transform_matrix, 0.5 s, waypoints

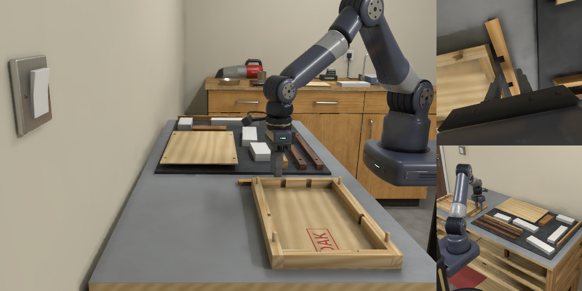R 525 250 38, 0 0 -100, 8 -100 0, 33. Base. Camera 703 1324 409, -2 -96 -27, -100 1 1
matrix: 0.996 0.084 0.000 0.525 0.084 -0.996 0.002 0.250 0.000 -0.002 -1.000 0.038; gripper: 0.033
base: 0.000 0.000 0.000

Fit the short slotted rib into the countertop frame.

matrix: 0.997 0.079 -0.001 0.525 0.079 -0.997 0.002 0.251 -0.001 -0.002 -1.000 0.015
